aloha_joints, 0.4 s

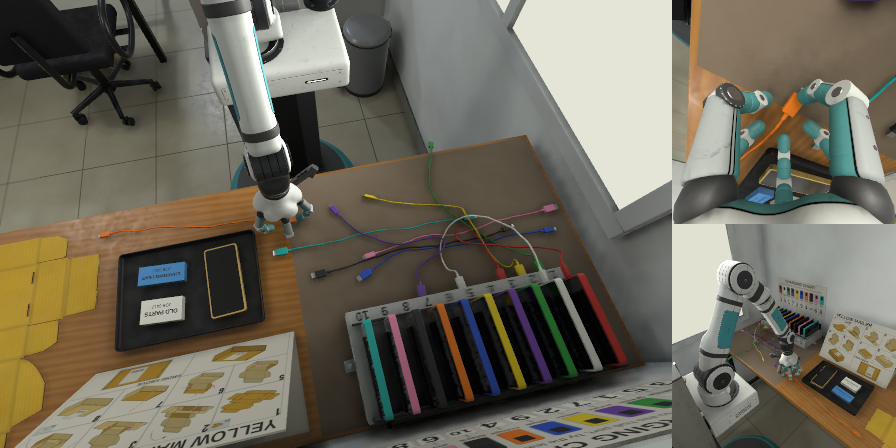R joints -1 22 131 -8 27 32, 446 -11 840, 0 -6 -100, 91 -42 2, 52, tips 0 -35 146, 37 -13 144, 20 27 147, -20 28 147, -32 -10 147. Torso joints 654. Base. Camera 803 66 1599, -38 6 -92, 20 98 -2
[-0.009, 0.382, 2.288, -0.132, 0.476, 0.556, 0.33, 0.000, -0.035, 0.146, 0.037, -0.013, 0.144, 0.020, 0.027, 0.147, -0.020, 0.028, 0.147, -0.032, -0.010, 0.147, 0.654, 0.000, 0.000, 0.000]

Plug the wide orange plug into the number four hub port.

[0.005, 0.399, 2.292, -0.115, 0.455, 0.529, 0.25, 0.000, -0.028, 0.146, 0.038, -0.013, 0.146, 0.015, 0.021, 0.147, -0.015, 0.021, 0.147, -0.024, -0.008, 0.147, 0.653, 0.000, 0.000, 0.000]
